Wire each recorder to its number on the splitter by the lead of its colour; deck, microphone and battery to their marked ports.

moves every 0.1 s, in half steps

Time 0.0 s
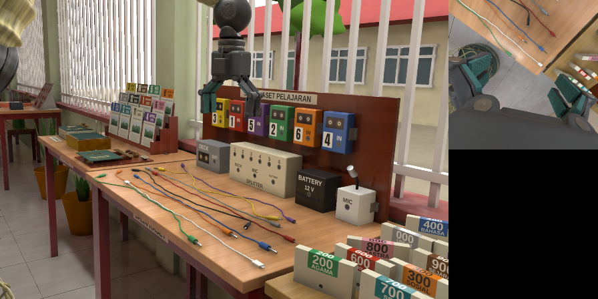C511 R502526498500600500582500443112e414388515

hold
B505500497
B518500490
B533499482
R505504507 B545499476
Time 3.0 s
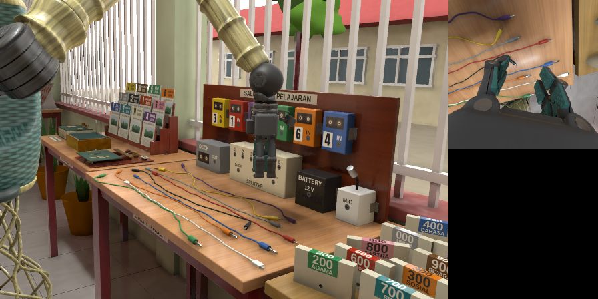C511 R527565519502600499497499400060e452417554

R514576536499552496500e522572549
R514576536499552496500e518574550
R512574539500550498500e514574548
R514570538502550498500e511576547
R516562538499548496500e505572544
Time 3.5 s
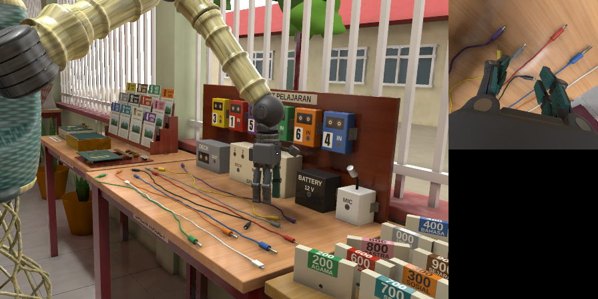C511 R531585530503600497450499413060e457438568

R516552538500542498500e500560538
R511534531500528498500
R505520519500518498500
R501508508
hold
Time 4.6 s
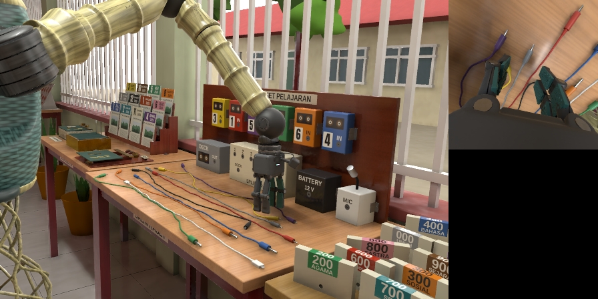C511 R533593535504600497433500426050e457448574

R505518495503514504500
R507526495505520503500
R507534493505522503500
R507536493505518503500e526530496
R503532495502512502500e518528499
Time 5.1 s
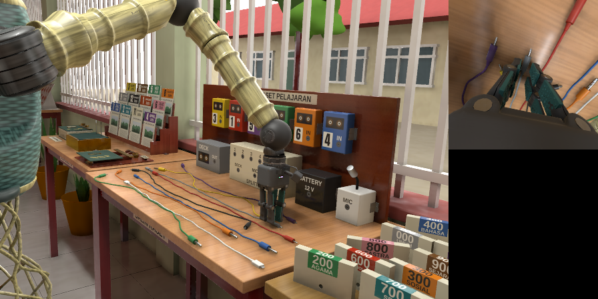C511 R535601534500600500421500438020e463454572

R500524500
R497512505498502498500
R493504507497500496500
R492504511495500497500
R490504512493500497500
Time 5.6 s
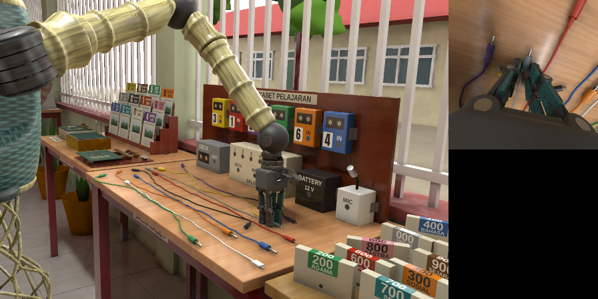C511 R534603535502600498420500440019e462457574

R491506509495498497500
R495508505498498498480
hold
R498508502
hold
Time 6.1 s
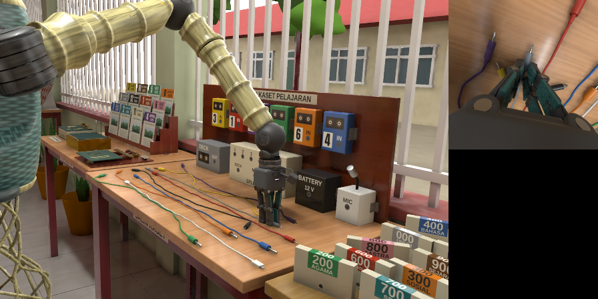C511 R534603535503600496421500439010e460457576

hold
hold
hold
R498494502
R497478505500496500500
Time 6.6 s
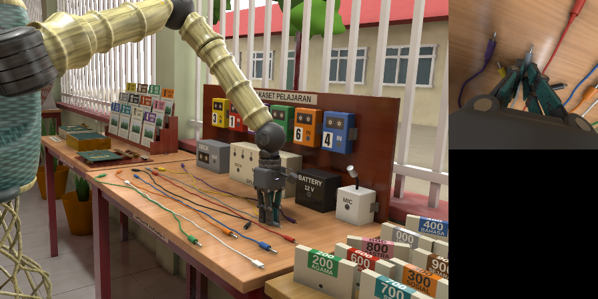C511 R534602536503600496421500439010e460457576

R497448507500488500500e472466504
R495422509500478500500e462450502
R493408517498470500500e452438502
R490410526498466498500e447438500
R477438548498464500500e453438495
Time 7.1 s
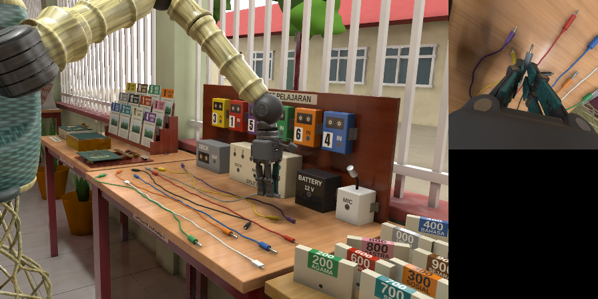C511 R532582541505600496438500421010e449443576

R467468570500464500500e463442486
R459492585500464500500e471448482
R454506592500466500500e479456483
R454510596500466500500e480470491
R452510597500466500500e483476493
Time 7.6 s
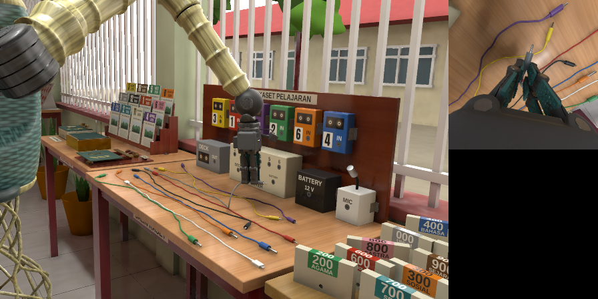C511 R520581565507600497468499405010e441431573

R452510597502466500500e481482497
R452510597502466500500e484486499
R454510594502466498500e484492502
R454510596502466498500e488494502
R452512597502466500500e489500506
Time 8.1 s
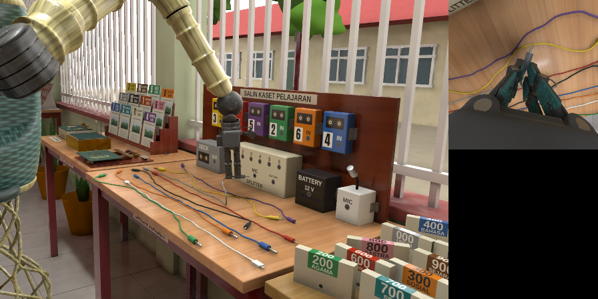C511 R507584591509600500500500400010e436428574

R452512595502466500500e491504506
R452512595500466500500e491506507
R452510595502466500500e486510514
R452510595502466500500e492512513
R456512594502466498500e498516511
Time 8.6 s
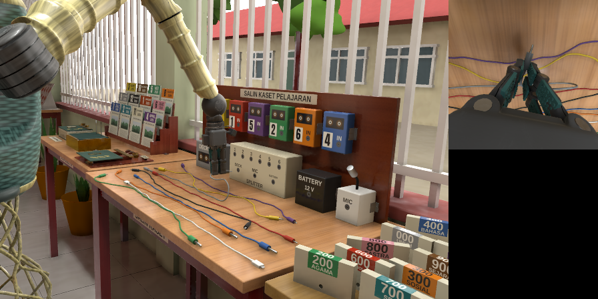C511 R494587617509600503532500405010e431431578

R473514595502464500500e513522508
R491518586502466500500e526532510
R521522572502470500500
R545522552502476500500
R543514532502484500500
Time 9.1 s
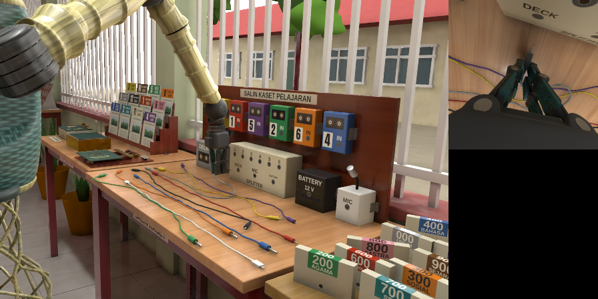C511 R497593636508600505556500417010e438440580

R531506517
R515500508
hold
hold
hold
R500500500
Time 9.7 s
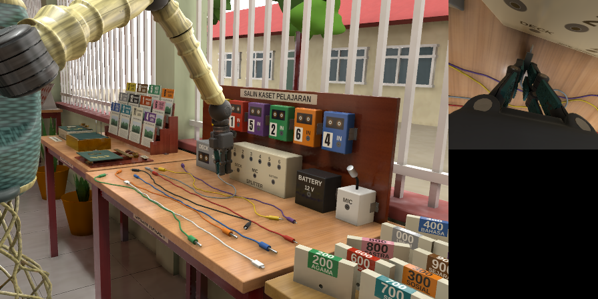C511 R500593638508599506558500418010e441443581

R503500504
R505500507
R507500509
R509500509
R507498507500500502500
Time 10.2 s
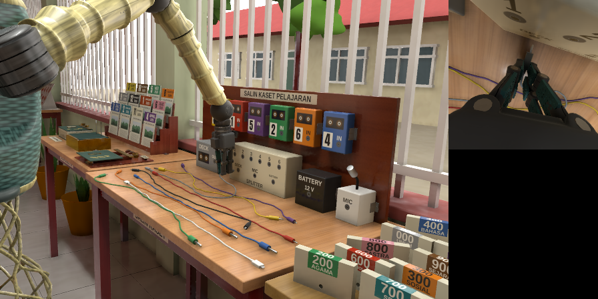C511 R501593640508599506558500418010e441445581

R507500507
R509500507
R509500507
R507500507
R507500505
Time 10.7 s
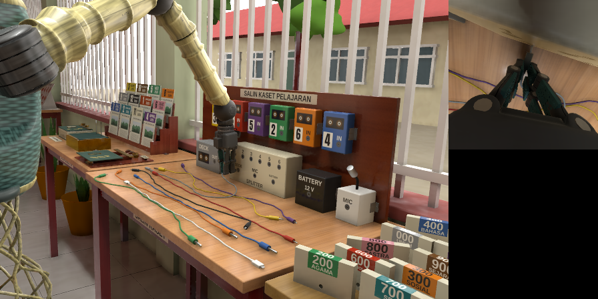C511 R504593642507600506558501418010e443447581

hold
hold
hold
R507498503500500498500
R511498508
R516500512501500496500
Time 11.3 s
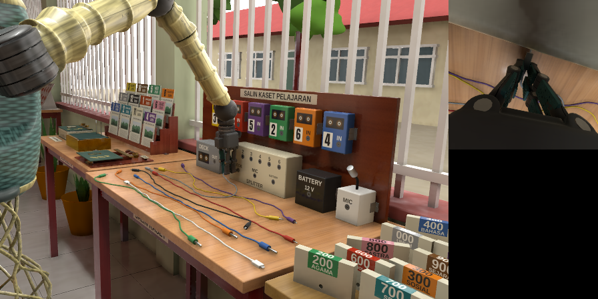C511 R505593643507600505558500419010e443448581

R518500511505500493500
R520500513505500493500
R525498516
R520498513504502497500
R502498500500502502500
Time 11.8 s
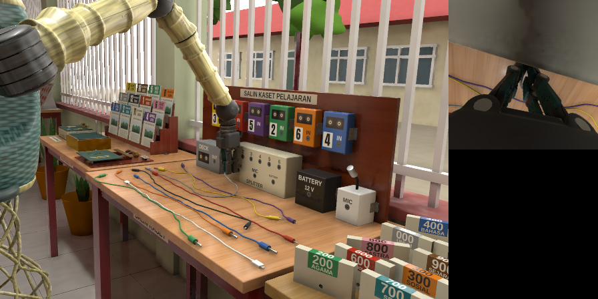C511 R506593643508599506558500418011e444448582

R497498496
hold
R497498496498500500500
R497498496
hold
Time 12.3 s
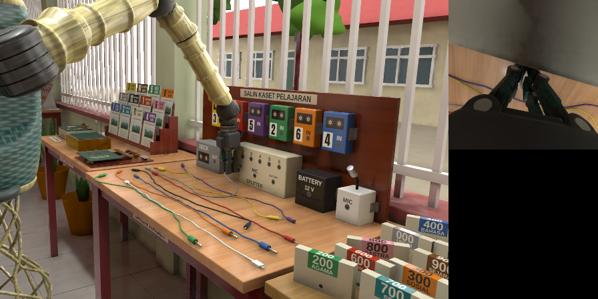C511 R506593643508600506558500419010e444448581

R500498500500500500500
hold
hold
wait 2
R498498498500500500515
hold
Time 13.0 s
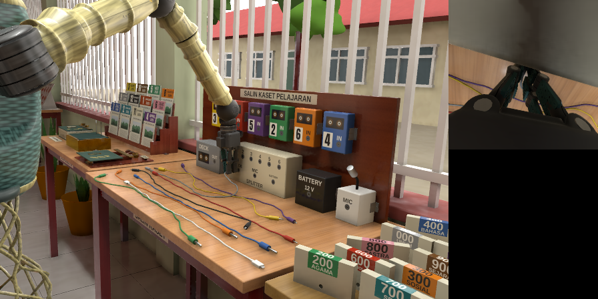C511 R506593643507600506558500419011e444448581

hold
hold
R498494498
R493484495
R480472487500492500500
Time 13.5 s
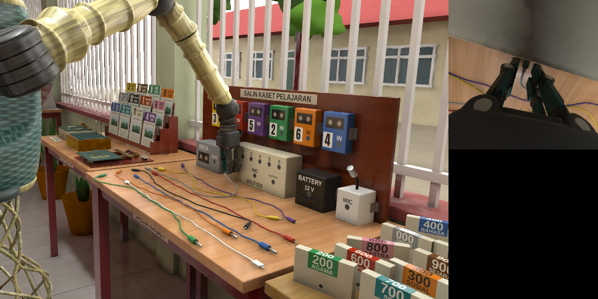C511 R505591643508600506558500419026e443446581

R457462472500476500500
R440462469500460500534
R428472479498450500500
R419484499498446502500
R415496524498446502500
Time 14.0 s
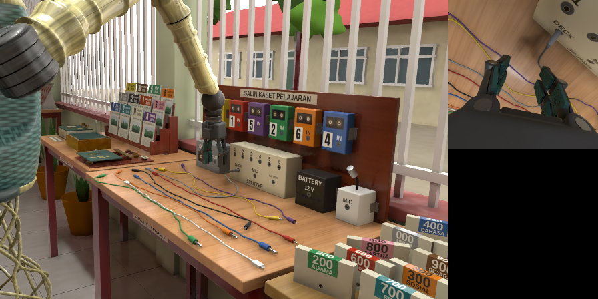C511 R489584638505600508584500445060e441432574

R413500542498446500500
R412504546498446500500
R410504549498446502500
R412504546500446502500
R414504548500446502500
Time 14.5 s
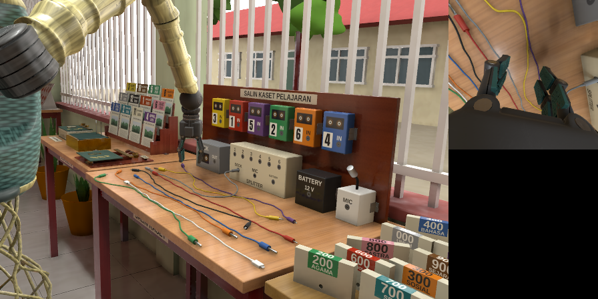C511 R465585649501600507600500494060e436433576

R413504550500446500500
R412504548500446500500
R412504548500444500500
R414504548500444500500
R412506546500446500500
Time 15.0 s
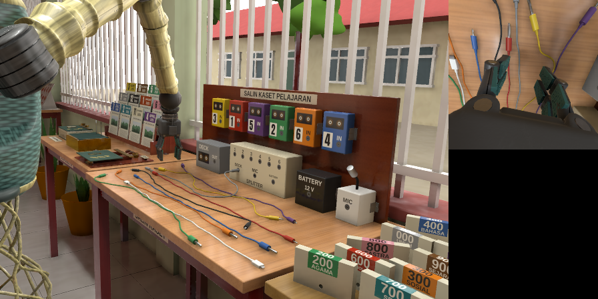C511 R442586663498600506590500545060e431437581

R410506549500446500500e495530519
R414508546500448500500e503536518
R419514541500448500500e513544518
R429518536500452500500e511546519
R442522529500460500500e503542518
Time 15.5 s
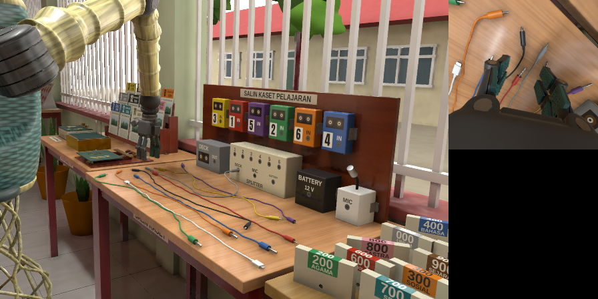C511 R419589674496600503557500582060e431448587

R460520518500472500500e504534514
R477512508500484502500
hold
hold
R500500500
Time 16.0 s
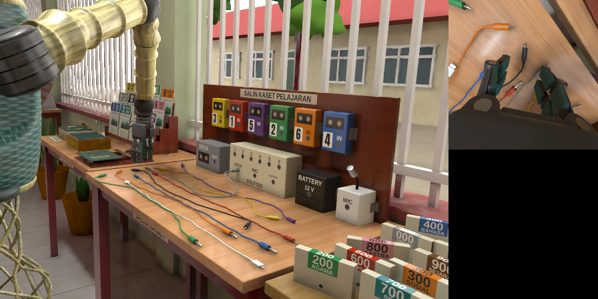C511 R414592677495600502545500589060e432453589

hold
R500502500500500500467
R500506500502496500500
R500512498502490500500
R500520498500484500500
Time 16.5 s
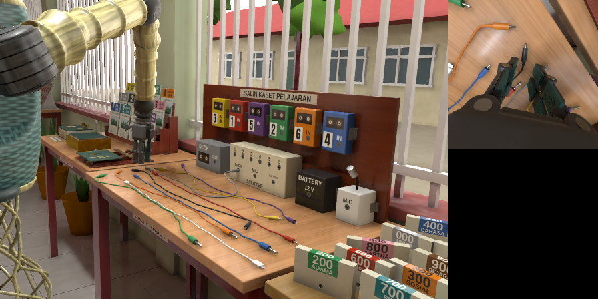C511 R413593677495600503542500591026e432454589

R500530498500480500500
R500536498500480498500
R500536498500484498500
R498530498
R500520498
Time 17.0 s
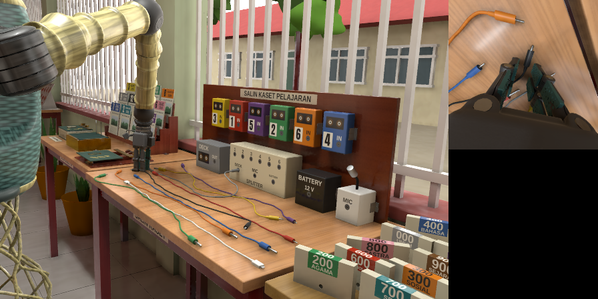C511 R413602677495600501528500596027e434461591

R500512500
hold
R498504500500498502490
R498504500500498502490
R498504500500500500490
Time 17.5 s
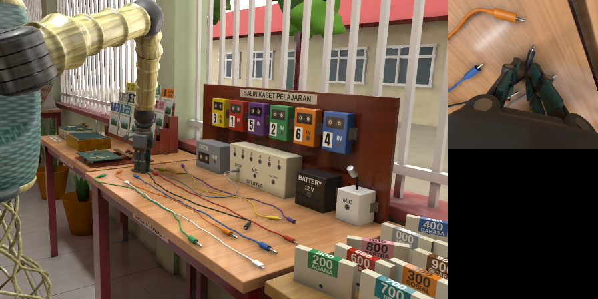C511 R413603676495600501527500596023e434462591

R498504500500500500483
hold
hold
hold
hold
R500490500500502500500
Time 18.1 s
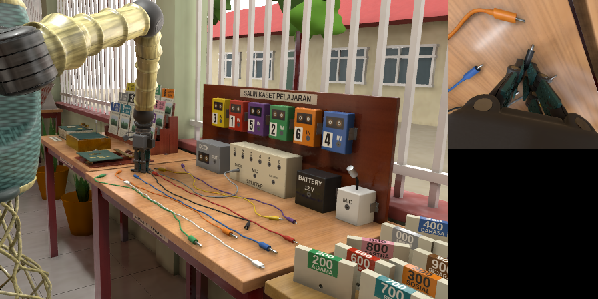C511 R413604676496600501527500596011e434462592

R504472497500506500500
R515446490500518502500
R528430475500532502500
R551442453500542500500
R571466434498548500500
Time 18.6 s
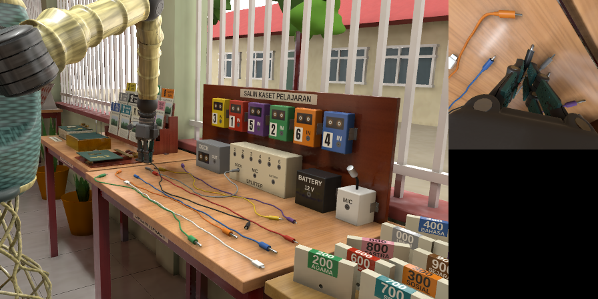C511 R420591671496600503548499588010e435448585

R580484427498548500500
R581490424498546500500
R581492422500546500500
R581492424500546500500
R581492424498544500500
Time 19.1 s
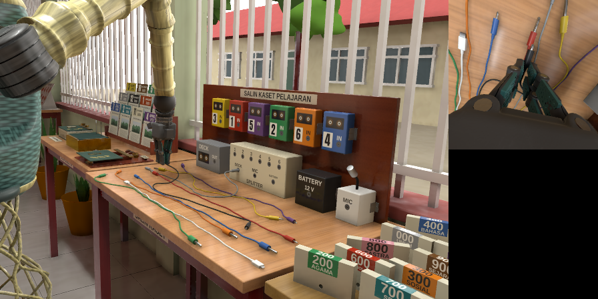C511 R442588651497600506581499559010e443435575

R583494424498544500500
R584496426498546500500
R582496426500546500500
R582498426500544500500
R584498428500544498500
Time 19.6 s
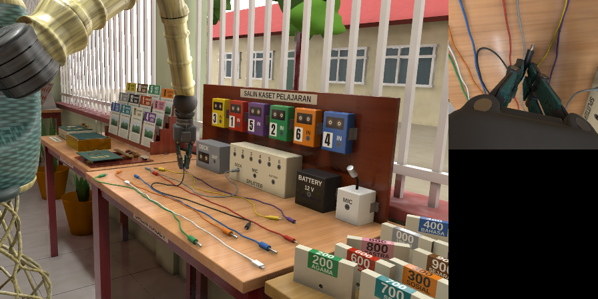C511 R465587630498600507598500520010e451427564

R586500430498546498500
R586502430498546500500
R584502430500546500500
R586502430500544500500
R588504429500544500500
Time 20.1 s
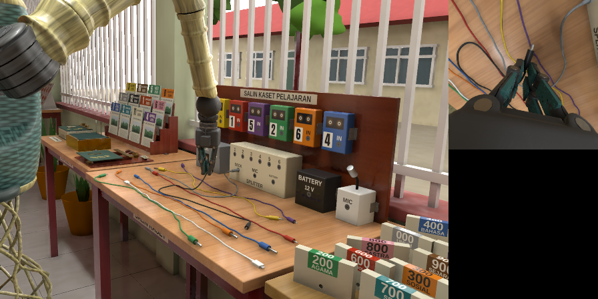C511 R486587613501600507598500480010e460425555

R586506432498546498500
R586506432498546498500
R585506436500544498500
R592508443500548500500
R596514456500550500500
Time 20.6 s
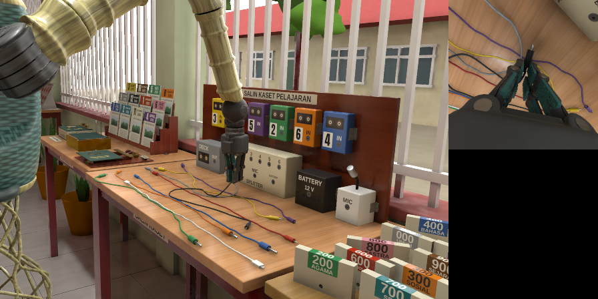C511 R513589593504600506578501437010e470427548

R586520493500544498500
R572522523500536498500
R549514531498522498500
R530504524500508498500
R514500512502502498500
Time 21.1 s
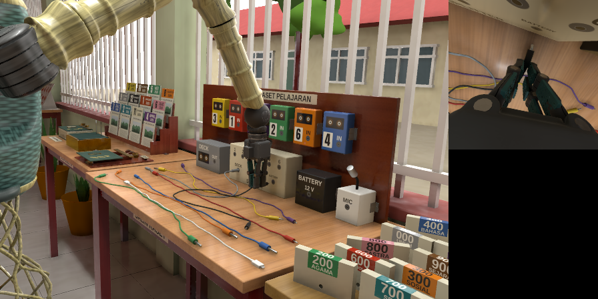C511 R530593596505600504558500419010e473436552

hold
hold
R498498502
hold
hold
